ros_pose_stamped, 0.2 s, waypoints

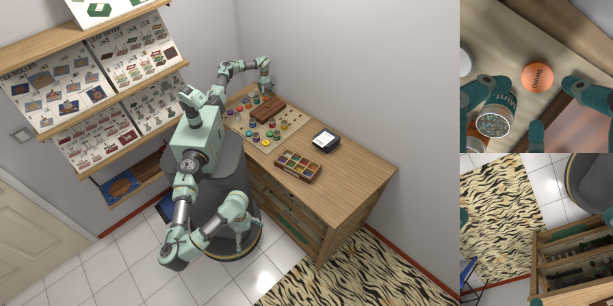R 298 -398 260, 0 0 -100, 0 100 0, 142, tips 0 -82 147, 71 41 147, -71 41 147. L 234 753 82, 0 0 -100, 90 43 0, 59, tips 0 38 147, 32 -19 147, -32 -19 146. Base. Camera 486 -814 1306, -24 60 -76, 97 21 -14
right_pose: {position: {x: 0.2984, y: -0.3979, z: 0.2597}, orientation: {x: 0.000, y: -1.000, z: 0.000, w: 0.001}}
right_gripper: {position: 0.1421}
right_thumb: {thumb_x: 0.0000, thumb_y: -0.0818, thumb_z: 0.1467}
right_index: {index_x: 0.0707, index_y: 0.0408, index_z: 0.1467}
right_middle: {middle_x: -0.0707, middle_y: 0.0408, middle_z: 0.1467}
left_pose: {position: {x: 0.2340, y: 0.7526, z: 0.0816}, orientation: {x: -0.535, y: -0.845, z: 0.001, w: 0.001}}
left_gripper: {position: 0.0585}
left_thumb: {thumb_x: 0.0000, thumb_y: 0.0376, thumb_z: 0.1468}
left_index: {index_x: 0.0321, index_y: -0.0186, index_z: 0.1467}
left_middle: {middle_x: -0.0321, middle_y: -0.0185, middle_z: 0.1465}
base: {forward: 0.0000, left: 0.0000, turn_left: 0.000}

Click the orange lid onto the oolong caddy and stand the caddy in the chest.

right_pose: {position: {x: 0.2982, y: -0.3981, z: 0.2596}, orientation: {x: 0.000, y: -1.000, z: -0.001, w: 0.001}}
left_pose: {position: {x: 0.2345, y: 0.7531, z: 0.0319}, orientation: {x: -0.535, y: -0.845, z: 0.002, w: 0.001}}
left_thumb: {thumb_x: 0.0000, thumb_y: 0.0379, thumb_z: 0.1467}
left_index: {index_x: 0.0325, index_y: -0.0190, index_z: 0.1466}
left_middle: {middle_x: -0.0323, middle_y: -0.0189, middle_z: 0.1464}
base: {forward: -0.0002, left: 0.0006, turn_left: -0.001}
